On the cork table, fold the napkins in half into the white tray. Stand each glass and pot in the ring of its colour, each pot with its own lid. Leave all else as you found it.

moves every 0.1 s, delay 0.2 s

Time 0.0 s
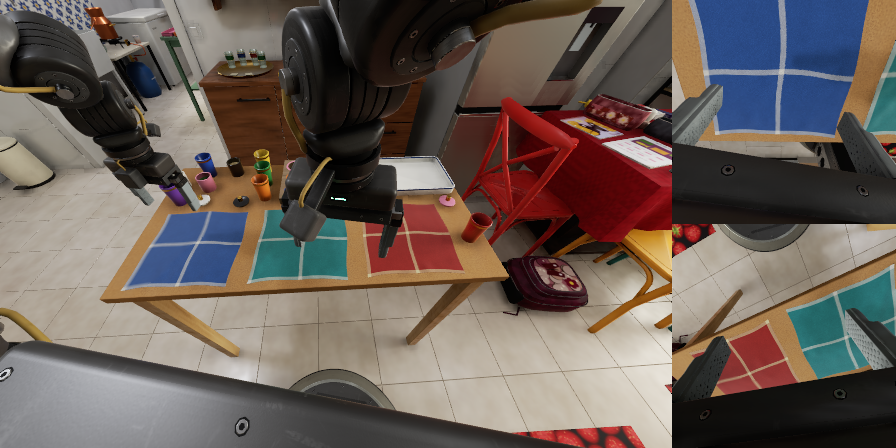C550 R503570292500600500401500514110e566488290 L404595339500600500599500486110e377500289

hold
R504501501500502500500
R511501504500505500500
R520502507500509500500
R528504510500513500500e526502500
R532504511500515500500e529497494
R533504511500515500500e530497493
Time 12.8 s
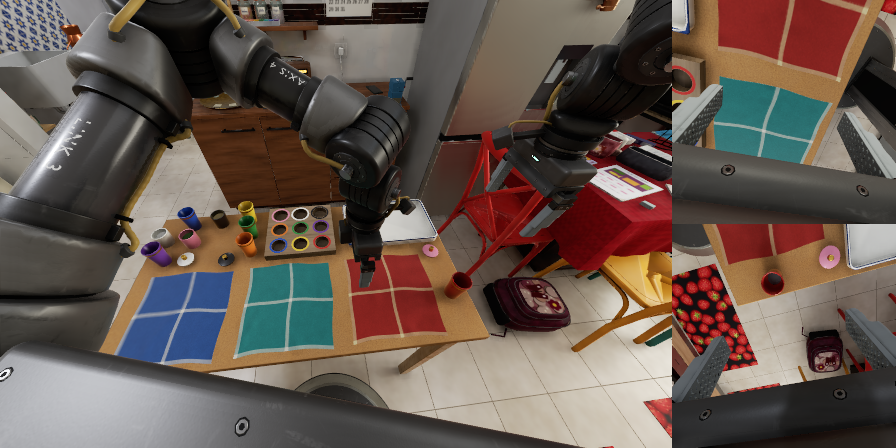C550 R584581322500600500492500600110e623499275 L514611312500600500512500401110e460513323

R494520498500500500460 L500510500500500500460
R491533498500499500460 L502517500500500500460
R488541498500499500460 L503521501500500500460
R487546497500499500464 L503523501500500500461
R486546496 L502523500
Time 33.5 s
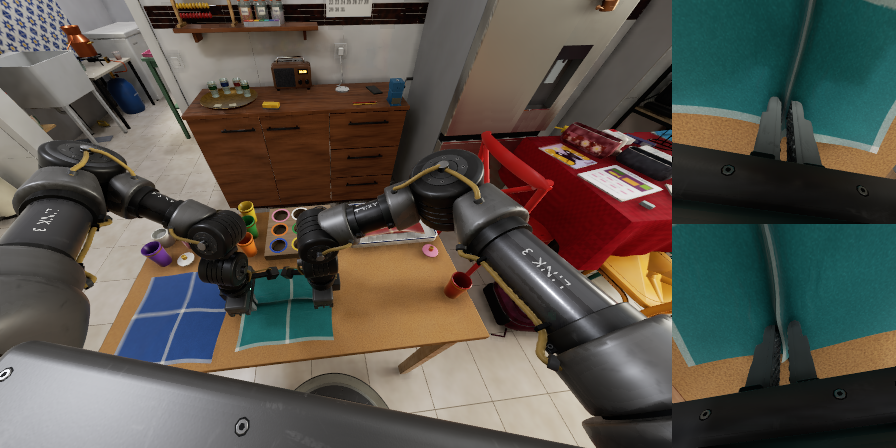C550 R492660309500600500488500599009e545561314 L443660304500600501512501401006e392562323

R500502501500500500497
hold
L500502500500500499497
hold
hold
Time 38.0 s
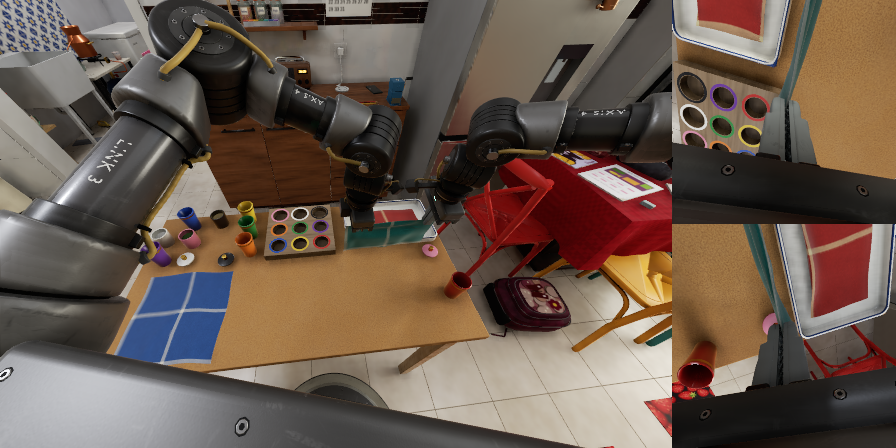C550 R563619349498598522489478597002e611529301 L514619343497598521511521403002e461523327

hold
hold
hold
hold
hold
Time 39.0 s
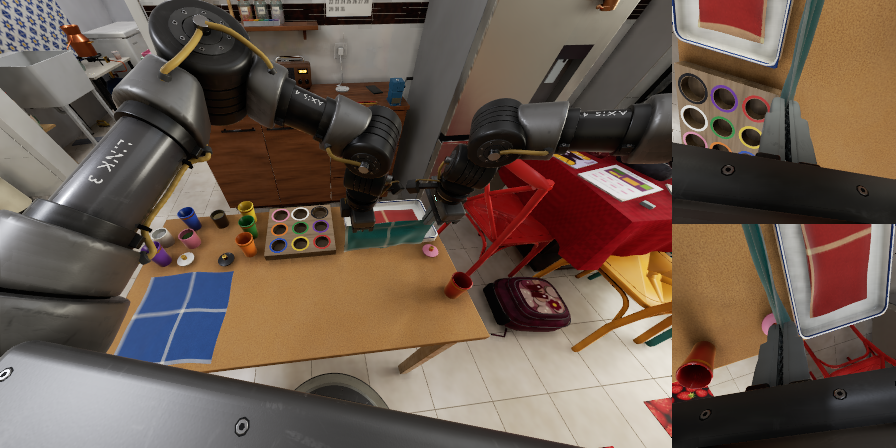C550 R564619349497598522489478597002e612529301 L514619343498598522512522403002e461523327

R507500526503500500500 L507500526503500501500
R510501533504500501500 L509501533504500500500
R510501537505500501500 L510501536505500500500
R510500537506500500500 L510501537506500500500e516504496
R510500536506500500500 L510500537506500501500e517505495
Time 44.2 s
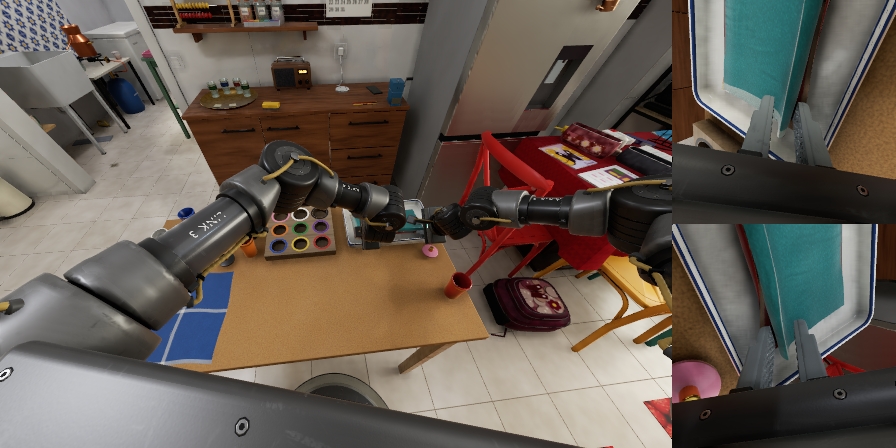C550 R574654373493581558491442581020e619560300 L524654367494581558510558419020e478564325

R501486489 L501486489
R502484488 L501484488
R501483487 L501482488
R501481487 L502481487
R501484490 L501485489e505484498
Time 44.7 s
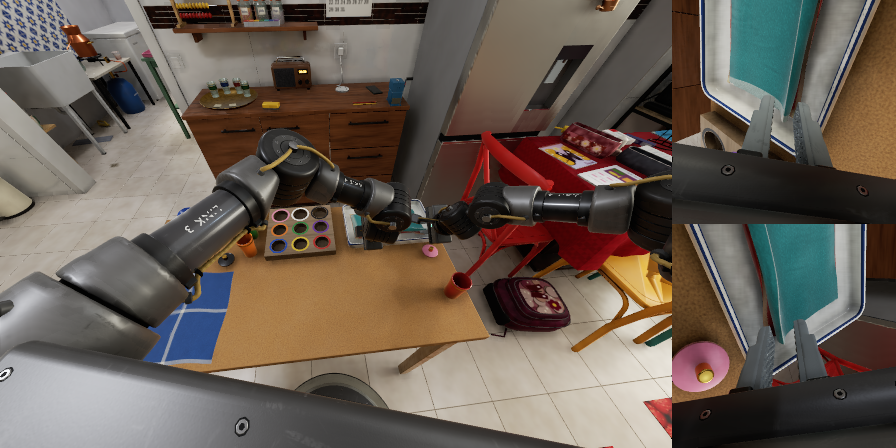C550 R574648368493581558491442581020e623555298 L525648362494581558510558419020e478558326

R501492494e502491499 L500492494
Re499495501
hold
hold
R492498497498502500530 L494498501498502501530
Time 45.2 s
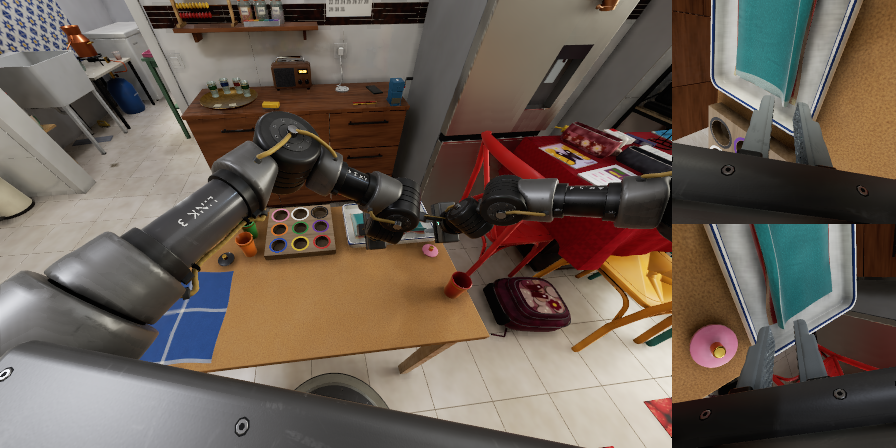C550 R575642364493581558491442581020e625551297 L525642359494581558510558419020e480553325

R483496492496505501500 L486496500496505501500
R471494488494508502500 L475494501494508502500
R463493485492510502500 L468493502492510502500
R459492483490511502500 L466493503490511502500
R461492483490511502500 L466492503490511503500
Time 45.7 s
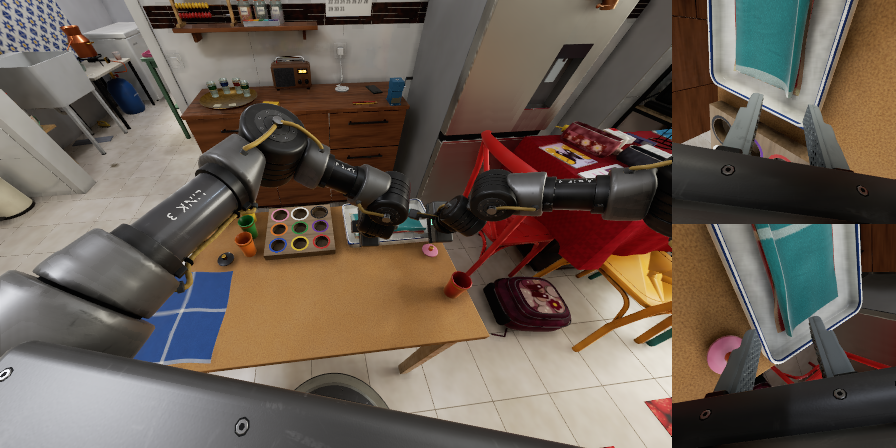C550 R566640361496585553499447585050e615548303 L518640359496585553501553415050e467549330

R461492482490512503500 L466492502490512503500
R461492482490512503500 L466491501491512503500
R460491482491511502500 L466491501491511502500e458485503
R459491482491511502500 L466492502490511502500
R460492482490512503500 L465492502490511503500
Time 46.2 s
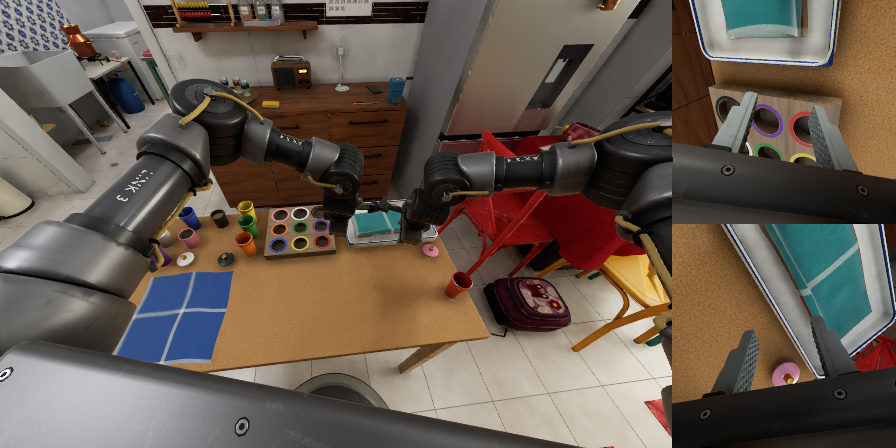C550 R546636351501593537519463591050e595543311 L500636360501593538481537409050e444542334

R461492483490512503500 L466492502491511503500
R460492482490511503500e460490506 L466491502491511503500
R459491482491511502500e457485504 L466491501490511503500
R459491482491511502500e460483501 L465491501490511503500
R459491481491511503500e461485499 L465491502491511502500
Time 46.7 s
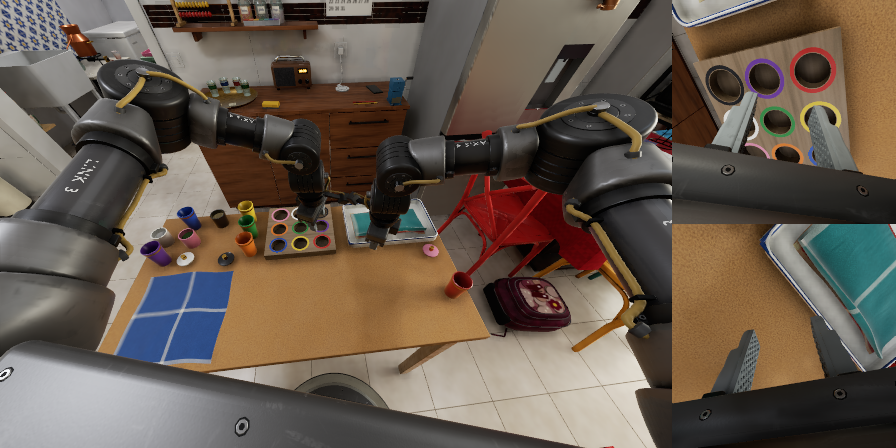C550 R525632342503598521539480590050e575539315 L483632360503598521461520410050e426537332

R460491482490511503500e465490498 L465491502491511502500
R462491483491511503500 L467491502491511503500
R468493486492509502500 L472493501492509503500
R477495489494506502500 L480495501494507502500
R487498494497503501500 L489497501
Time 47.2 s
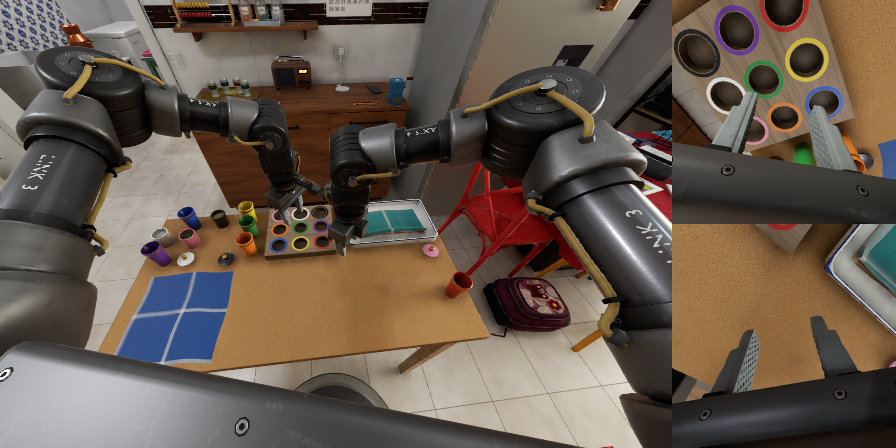C550 R505627333501600504556496582050e558535314 L465627361501600504444504417050e416533330

hold
hold
hold
hold
hold
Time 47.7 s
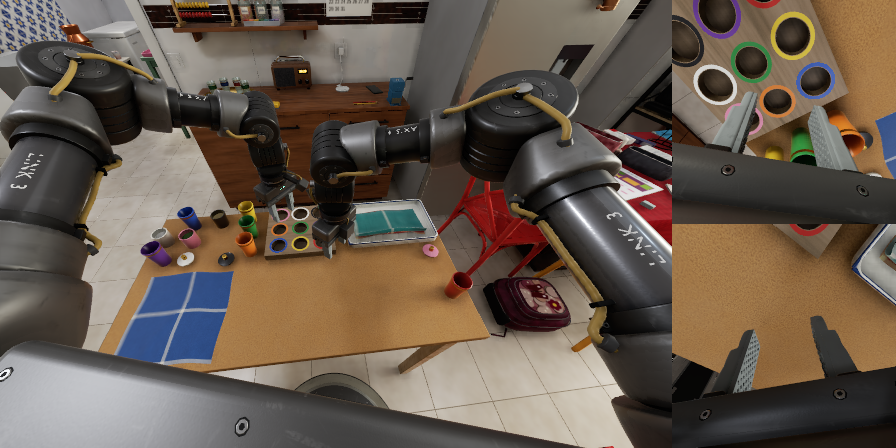C550 R500627331500600500560500580050e555536314 L461626361500600500440500420050e415532329

B500500506
B500500517
B500500530
R498499500 L498500499 B500500541
R497499500 L497500499 B500500550
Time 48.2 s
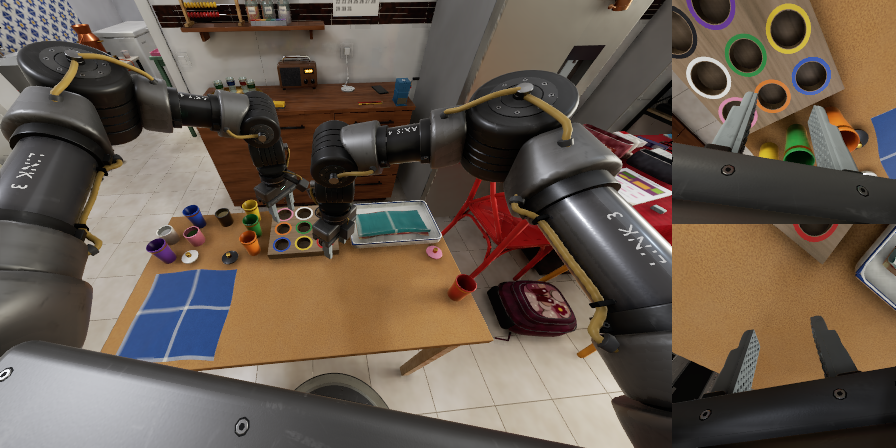C550 R500627331500600500560500580050e554536314 L461626361500600500440500420050e414532329

B500500559
R499500499 B500500566
L499500499 B500500572
B500500575
B500500576
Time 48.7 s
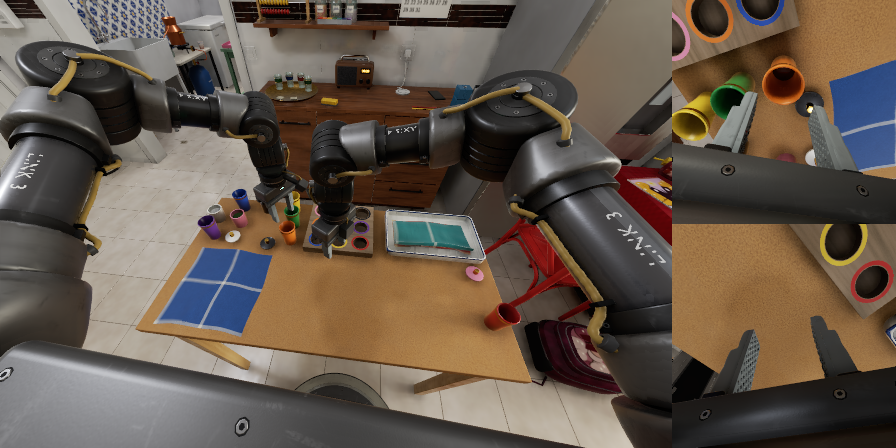C550 R500627330500600500560500580050e554536314 L460627361500600500440500420050e414532329

B500500576
B500500573
B500500569
B500500563
L501499500 B500500555
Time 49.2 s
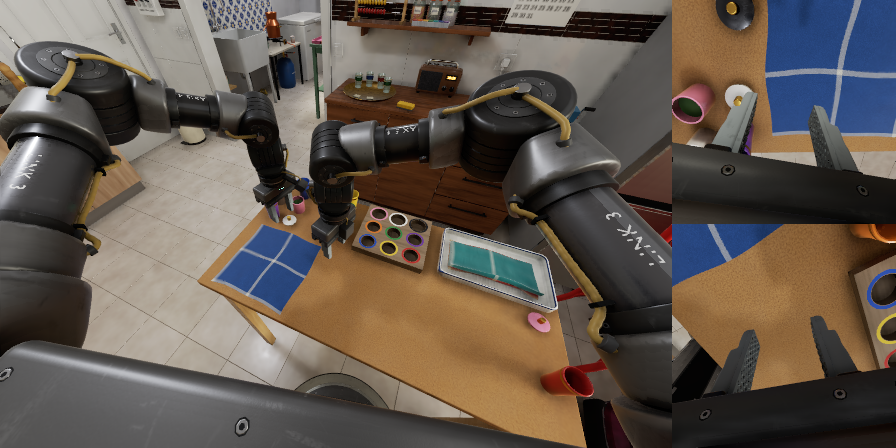C550 R500627330500600500560500580050e555536314 L460627361500600500440500420050e414532329

B500500547
B500500535
R502500500 L502500500 B500500523
B500500512
R503500500 L503500500
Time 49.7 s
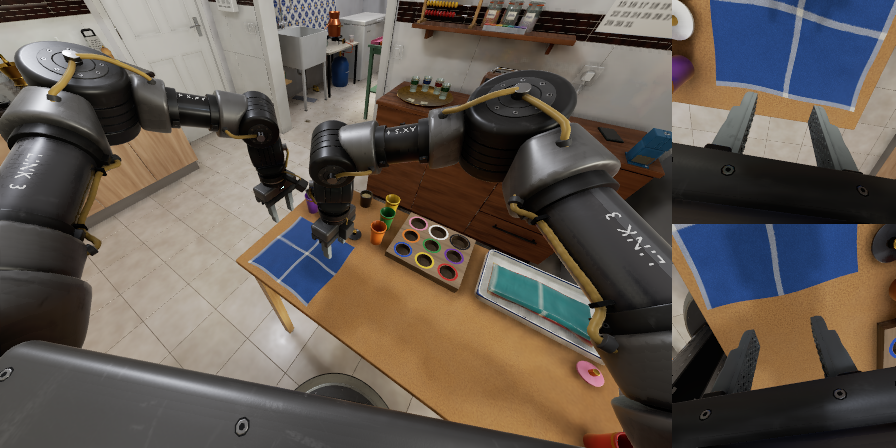C550 R500627331501600500560500580050e555536314 L461627361500600500440500420050e415532329

hold
hold
hold
R499501500 L499501500
R499508501 L498508500
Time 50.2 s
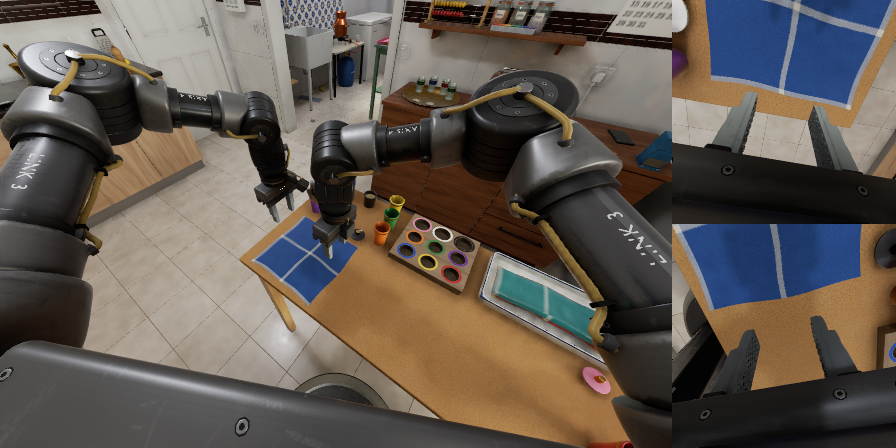C550 R501627331500600500560500580050e555536314 L461627361500600500440500420050e415533329

R498517502500499500500 L497517501
R495528503 L494528502500499500500
R493536504500499500500 L492536502500498500500
R493540504500499500500 L491540502500498500500
R494539504500498500500 L493539502
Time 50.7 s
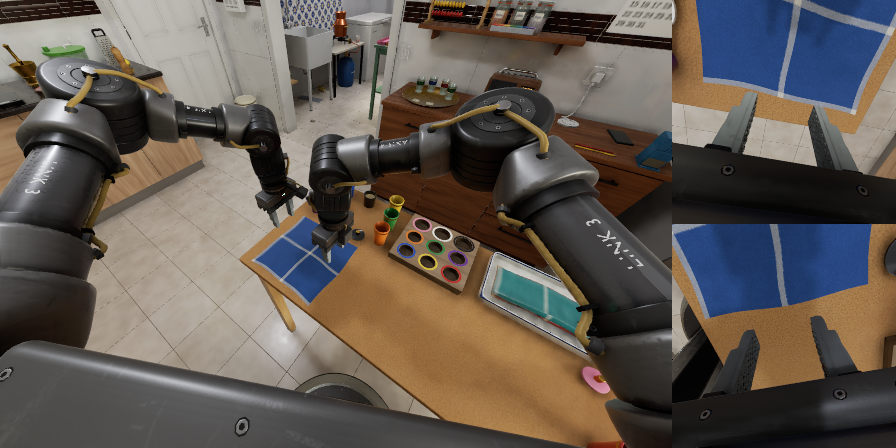C550 R499637332500600500559500581050e551544314 L459637362500600500441500419050e414540331

R497535502 L495536501500499500500
R498530501 L498530500
R500525500 L500524500e503514503
R500521500 L500520500e505512501
R500515500 L500515500e503510502
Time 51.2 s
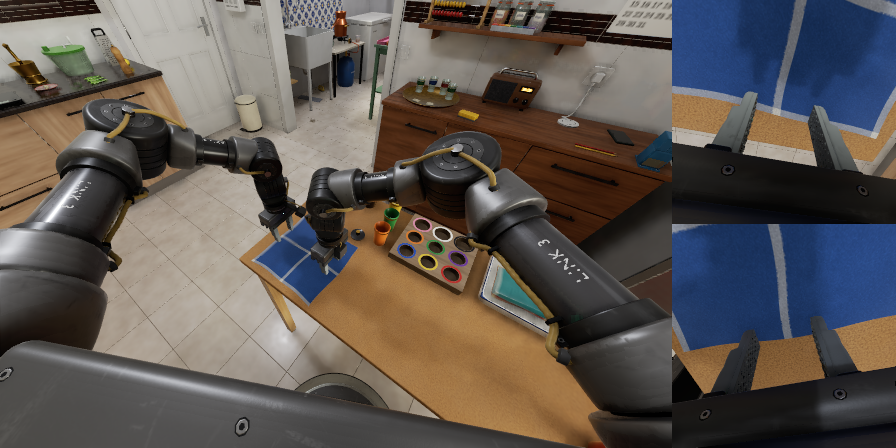C550 R497655333501600499557500582050e547556314 L457655362500600500442500418050e415552332

R500511500 L500511499e502507500
R500507500 L500507500
R500504499 L500505500
R500503499
hold
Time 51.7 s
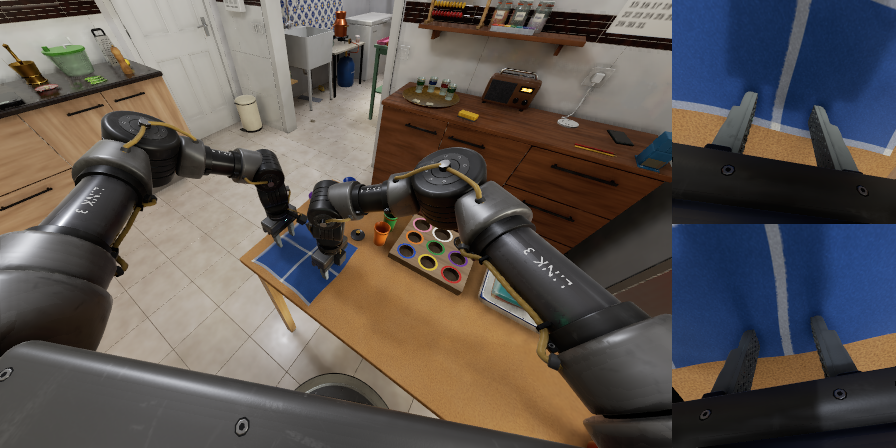C550 R497660333500600500557500582050e546560314 L457660363500600500442500418050e416555332

hold
R500502500500500500492 L500503499500500500492
hold
hold
R501502500500500500492
L500503500500500499492
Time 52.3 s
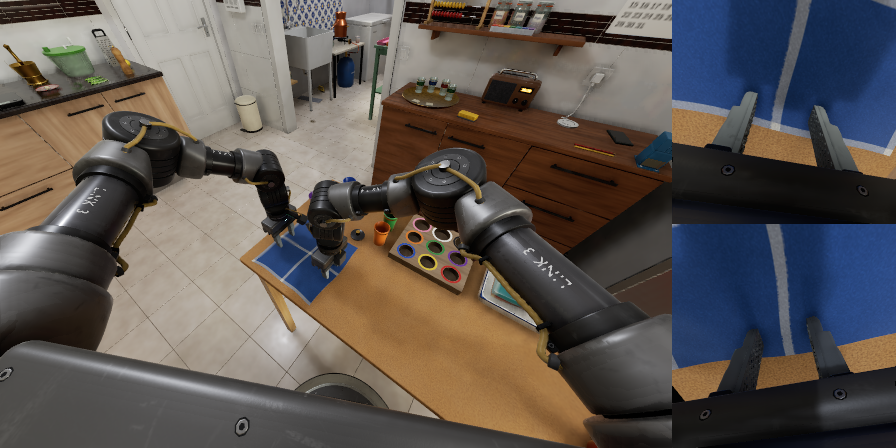C550 R497660333500600500557500582043e546560314 L457660363500600500442500418043e417555333

R501502501500500500492
L501503501500500500492
R501502501500500499492
L501503501500500500492
R501502501500500500492
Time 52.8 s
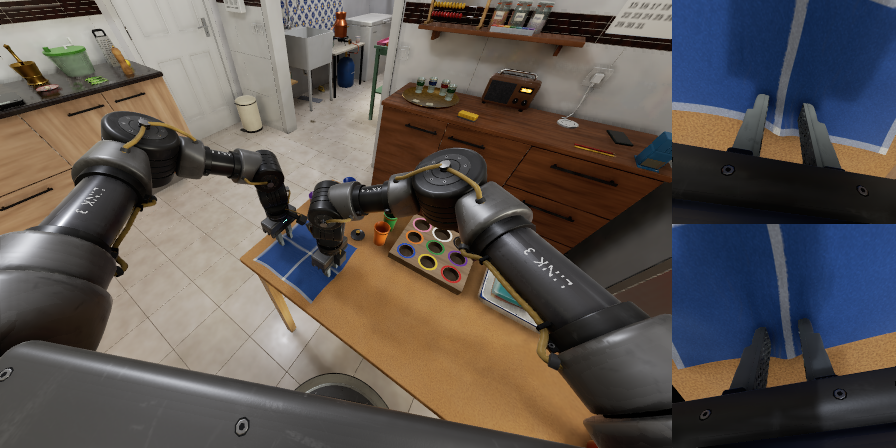C550 R497660333500600500557500582022e546560314 L457660363500600500442500418028e417555333

L500503500500500499492
R501502501500500500495
L500503500500500500494
R501502501500500500497
L500503501500500500497
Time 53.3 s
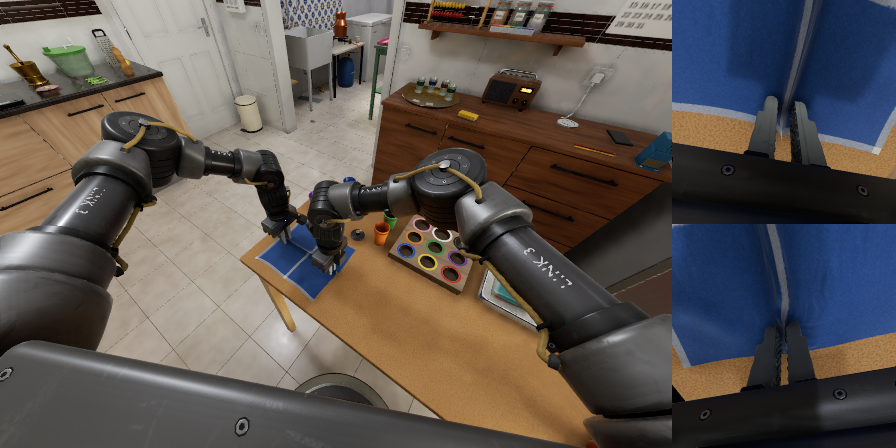C550 R497660333500600500557500582008e546560314 L457660363500600501443501418008e416555333

R502502501500500499497
L500503501500500500497
hold
hold
hold
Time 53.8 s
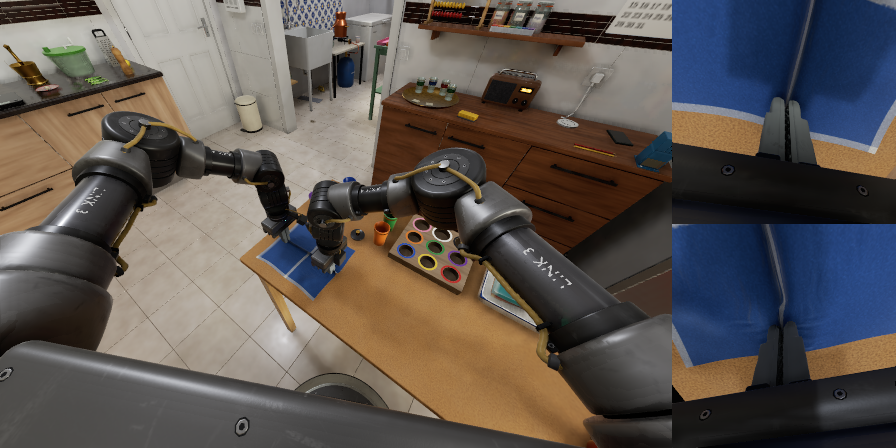C550 R497660333500600500557500582002e546560314 L457660363500600501443500418002e417555333

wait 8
R501496500 L500496501
R501489500 L500489501
R501479500 L499479500
R501472499 L499472499
R501468498 L500467499
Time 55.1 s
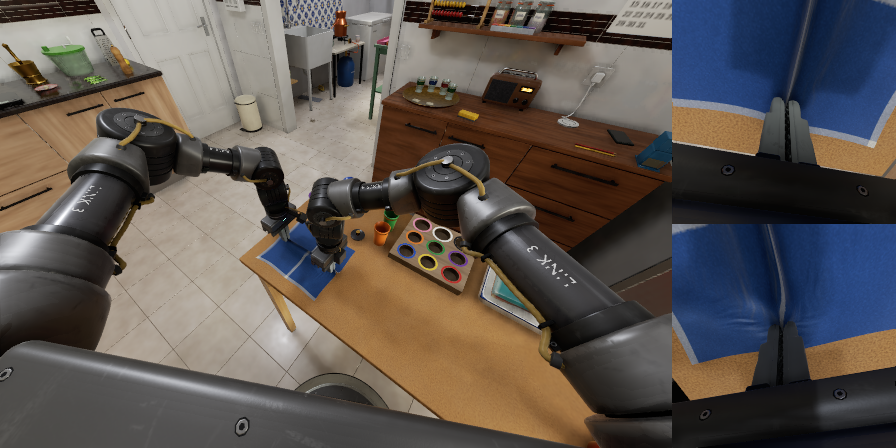C550 R497656333500600500557500582002e547557313 L457656362500600501443501418002e415552331

R501468498 L500468499
R501468499 L500469499
R501469499 L500469499e496476496
R501469498 L500468498
R502469495 L501468496
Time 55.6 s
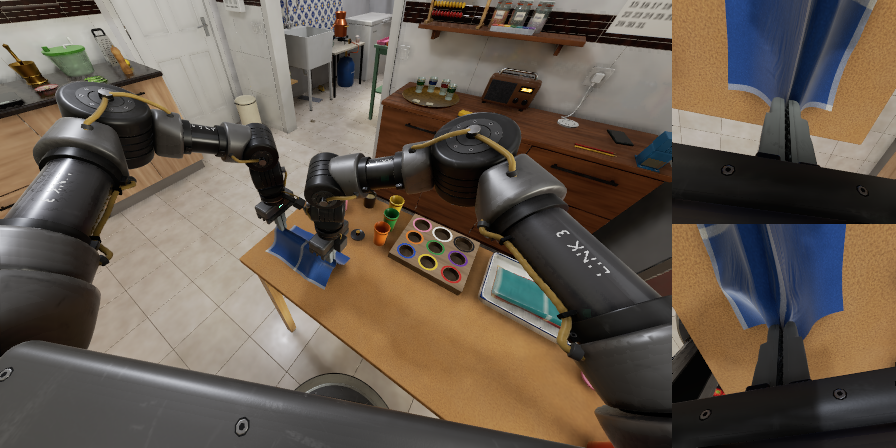C550 R497639332501600500557499582002e550545314 L457640362500600501442501418002e412541330

R504469491 L503469492
R506470488e510474497 L505470488
R508471485e511469495 L506471484
R509472483e512469494 L507471482
R509472481e514472494 L508471481
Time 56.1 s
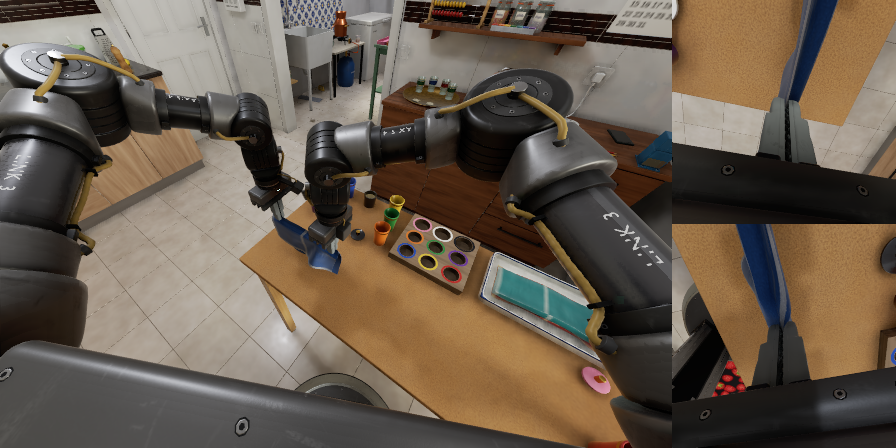C550 R499623328501600501557499582002e554532313 L459623357500600501443501418002e410531327

R509473482 L508472481499500500500
R508478486 L506478484
R506484490e507484495 L504484489
R503492494e504489496 L502492495
R501497498e501495498
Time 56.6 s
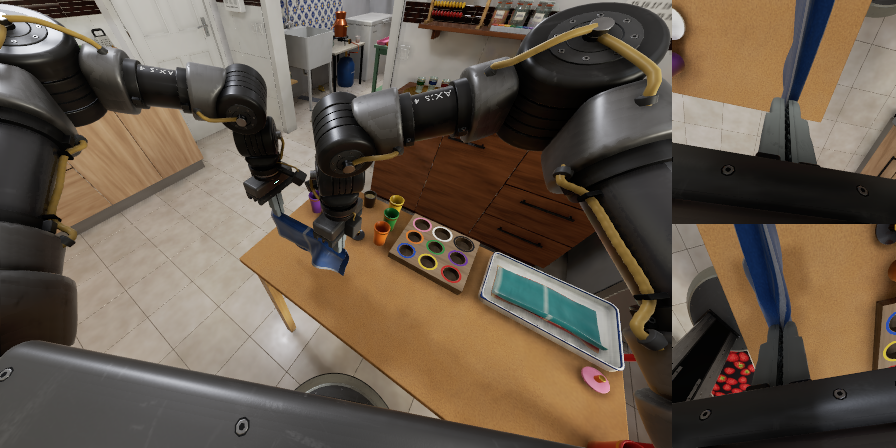C550 R503611320500600500557499582002e560521310 L462611349500600500443500418002e409523325

R500500500500500500500
L500500500
hold
hold
hold
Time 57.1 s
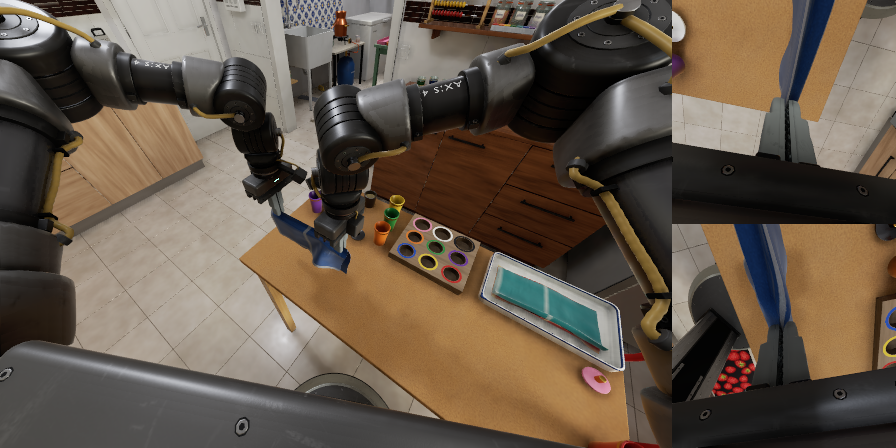C550 R503610320500600500557500582002e560519309 L463610348500600500443500418002e409522324

hold
hold
hold
hold
hold
